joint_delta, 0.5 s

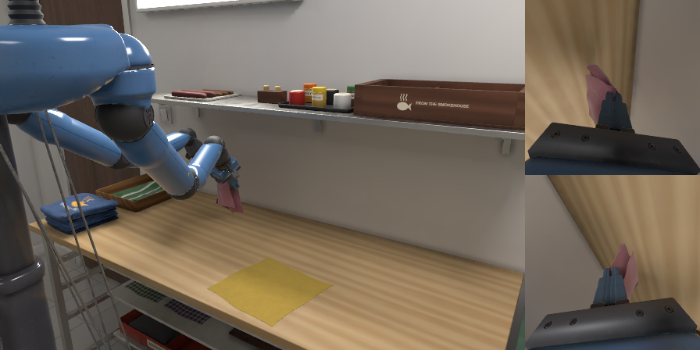R joints -21 42 60 -10 -70 -51, 754 7 183, 55 3 -83, -80 29 -52, 3. L joints -3 49 48 18 -69 -112, 795 117 181, 44 -31 -84, 79 -30 53, 3. Torso joints 736. Base. Camera -516 -936 724, 80 51 -30, 53 -85 -2

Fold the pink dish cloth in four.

R499500501499499501503 L501498503500499500497 B486527477
